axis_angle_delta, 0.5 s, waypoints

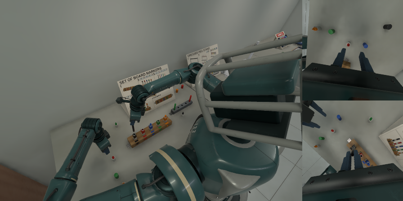R 401 181 216, 12 21 -97, 88 -48 1, 10. L 380 361 142, 0 0 -100, 98 21 0, 42. Base. Camera -17 331 811, 59 -38 -71, -54 -84 0

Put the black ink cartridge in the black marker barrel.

right position: 0.1 0.1 -5.7; rotation: -0.69 0.71 -0.14 0.5; gripper: 0.7
left position: 0.0 0.0 0.0
base: 0.0 0.0 0.0
